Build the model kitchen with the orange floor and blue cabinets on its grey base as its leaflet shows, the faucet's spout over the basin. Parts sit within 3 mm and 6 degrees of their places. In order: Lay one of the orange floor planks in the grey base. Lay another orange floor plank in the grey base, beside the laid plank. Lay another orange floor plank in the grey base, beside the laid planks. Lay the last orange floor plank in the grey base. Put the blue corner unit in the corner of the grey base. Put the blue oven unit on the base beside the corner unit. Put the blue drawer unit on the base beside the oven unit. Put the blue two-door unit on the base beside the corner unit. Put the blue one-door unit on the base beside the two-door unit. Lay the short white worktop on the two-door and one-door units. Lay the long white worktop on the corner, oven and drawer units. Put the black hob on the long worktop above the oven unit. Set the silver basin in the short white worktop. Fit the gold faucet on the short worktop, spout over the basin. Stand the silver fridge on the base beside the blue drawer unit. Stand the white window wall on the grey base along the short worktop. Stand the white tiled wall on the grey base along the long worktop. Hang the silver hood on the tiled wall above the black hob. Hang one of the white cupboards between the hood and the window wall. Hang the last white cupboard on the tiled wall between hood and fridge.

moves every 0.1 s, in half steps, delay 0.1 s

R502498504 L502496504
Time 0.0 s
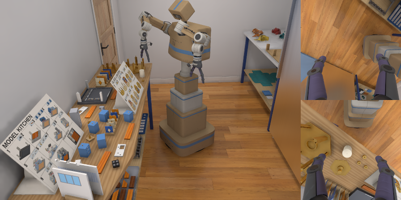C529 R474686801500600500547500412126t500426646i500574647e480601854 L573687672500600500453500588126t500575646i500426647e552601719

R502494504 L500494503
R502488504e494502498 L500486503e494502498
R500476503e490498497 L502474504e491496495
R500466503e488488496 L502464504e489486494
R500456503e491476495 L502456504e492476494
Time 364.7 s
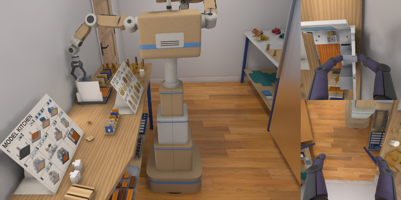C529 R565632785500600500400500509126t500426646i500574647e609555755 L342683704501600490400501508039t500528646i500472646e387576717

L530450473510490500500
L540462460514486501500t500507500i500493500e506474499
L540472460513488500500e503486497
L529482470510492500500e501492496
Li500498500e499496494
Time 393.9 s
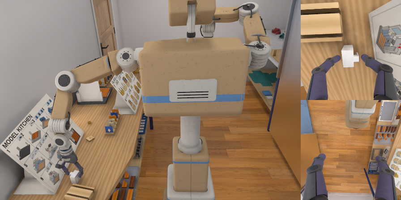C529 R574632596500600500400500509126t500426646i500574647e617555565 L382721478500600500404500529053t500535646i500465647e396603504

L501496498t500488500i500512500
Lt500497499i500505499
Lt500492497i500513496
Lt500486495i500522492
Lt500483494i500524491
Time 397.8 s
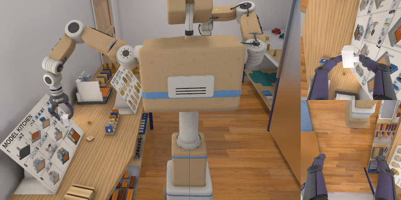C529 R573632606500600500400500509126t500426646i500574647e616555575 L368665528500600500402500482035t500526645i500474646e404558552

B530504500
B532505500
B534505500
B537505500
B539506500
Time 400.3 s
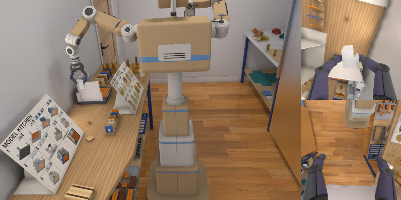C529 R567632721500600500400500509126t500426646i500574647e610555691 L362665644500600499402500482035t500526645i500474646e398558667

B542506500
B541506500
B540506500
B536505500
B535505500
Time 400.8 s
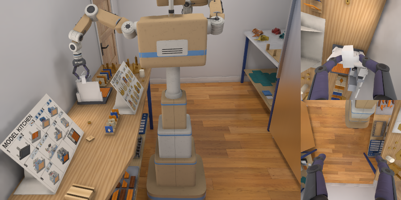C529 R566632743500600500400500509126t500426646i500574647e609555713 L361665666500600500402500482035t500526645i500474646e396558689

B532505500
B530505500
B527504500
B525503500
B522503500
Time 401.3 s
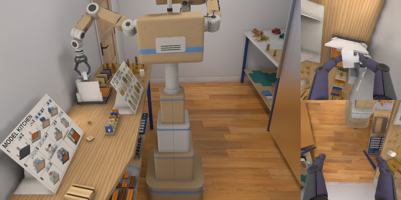C529 R565632760500600500400500509126t500426646i500574647e608555729 L360665682500600500402500482035t500526645i500474646e395558705

B519503500
B517503500
B513502501
B510501501
B507501500
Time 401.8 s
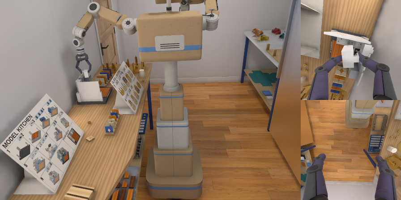C529 R564632770500600500400500509126t500426646i500574647e607555739 L359665692500600499402500482035t500526645i500474646e395558715

B504501500
hold
hold
hold
hold
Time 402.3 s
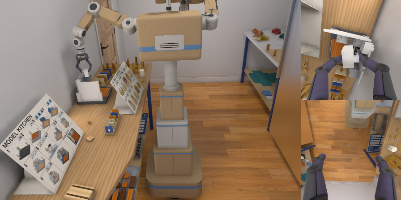C529 R564632771500600500400500509126t500426646i500574647e607555741 L359665693500600500402500482035t500526645i500474646e395558717

hold
L489488520500504500500
L473480543500512500500
L458482569502522501500
L448494587502528501500
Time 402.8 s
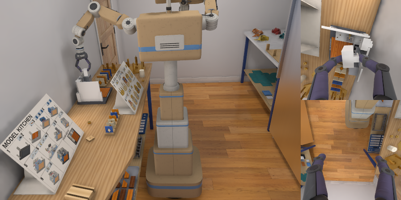C529 R564632771500600500400500509126t500426646i500574647e607555741 L358664696500600500401500484035t500526645i500474646e395557718

L454528583500528503500
L463556565502526504500
L478562536503516503500
L493548512e483534483
L503526500
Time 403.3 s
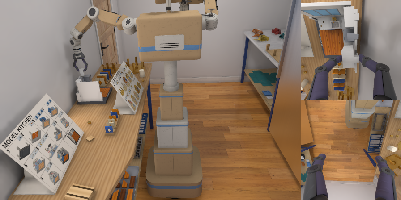C529 R564632772500600500400500509126t500426646i500574647e607555741 L345672716499600500400499507035t500526645i500474646e392566718

hold
hold
hold
hold
hold
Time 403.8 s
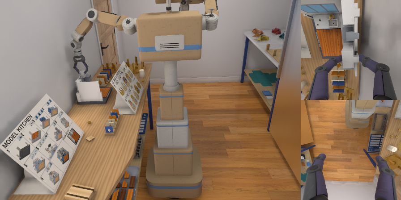C529 R564632771500600500400500509126t500426646i500574647e607555741 L346676717499600501400498508035t500526645i500474646e391568716

hold
hold
hold
hold
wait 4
L497502497498500499500
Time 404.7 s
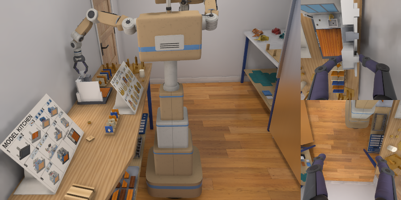C529 R564632771500600500400500509126t500426646i500574647e607555741 L345676717499600501400498508035t500526645i500474646e391568716

L494508498497500497500
L495512496
L498512496
L501510498e493510489
L504508498e493508489
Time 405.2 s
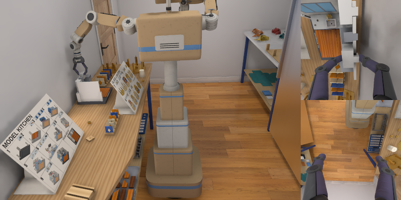C529 R564632771500600500400500509126t500426646i500574647e607555741 L344679717500600499400500508035t500526645i500474646e390571715

L504508498
L504506495
L503502497
hold
hold
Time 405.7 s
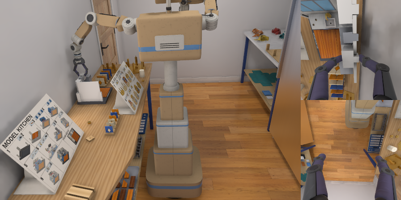C529 R564632771500600500400500509126t500426646i500574647e607555741 L344682717500600499400500508035t500526645i500474646e389572714

L503496497
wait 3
L503498497501500498500
L503500497
hold
hold
L504500498t500484495i500525491e495504491
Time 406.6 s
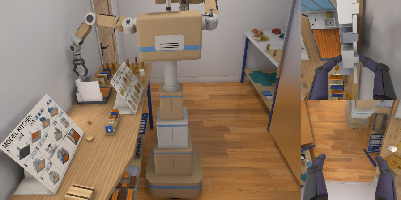C529 R564632771500600500400500509126t500426646i500574647e607555741 L344682717501600500400501507035t500526645i500474646e389573713

L504504498
L503506497
L503506497
L503502497
L503498497
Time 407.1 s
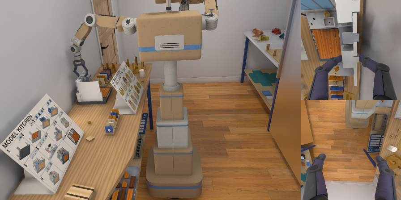C529 R564632771500600500400500509126t500426646i500574647e607555741 L344685717501600500400501508035t500526645i500474646e388574711

hold
hold
hold
Lt500492498i500513496
Lt500501500i500501500
Lt500502500i500498500
Lt500504500i500496500
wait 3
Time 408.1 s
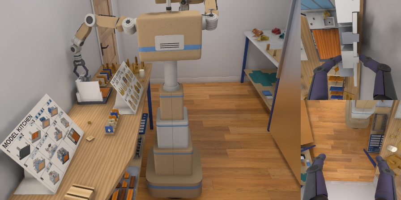C529 R564632771500600500400500509126t500426646i500574647e607555741 L344685717501600500400501507043t500530646i500470646e388575711

Lt500501500
L503484497
L503462497
L512446494i500499500
L526444487
L543444478t500507500i500493500
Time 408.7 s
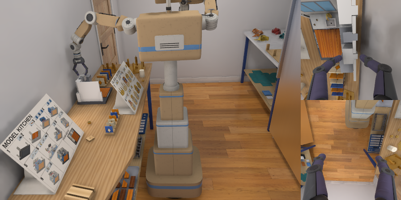C529 R564632771500600500400500509126t500426646i500574647e607555741 L344679716500600500400500507045t500531646i500469646e389569713

L562438468
L577434462
L577436462
L568450467
L550468473
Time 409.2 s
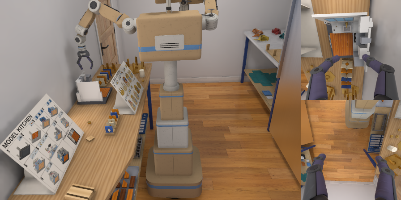C529 R564632771500600500400500509126t500426646i500574647e607555741 L360664709499600500400499507058t500538646i500463646e399551717

L531486484
hold
hold
L503496497
hold
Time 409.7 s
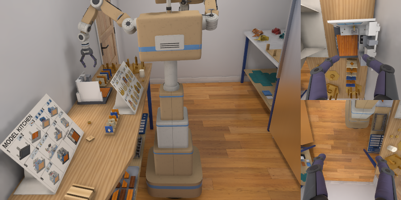C529 R564632771500600500400500509126t500426646i500574647e607555741 L367660706500600500400500507059t500538646i500463646e402546718

hold
hold
hold
hold
hold
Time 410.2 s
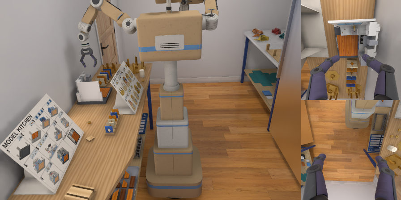C529 R564632771500600500400500509126t500426646i500574647e607555741 L367660706501600500400501508059t500538646i500463646e402546718

hold
hold
hold
hold
hold
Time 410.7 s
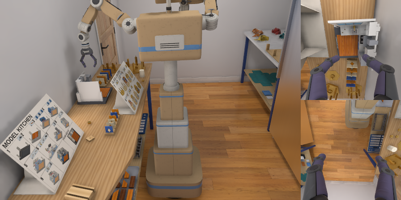C529 R564632771500600500400500509126t500426646i500574647e607555741 L367660706501600500400501507059t500538646i500463646e402546718

done
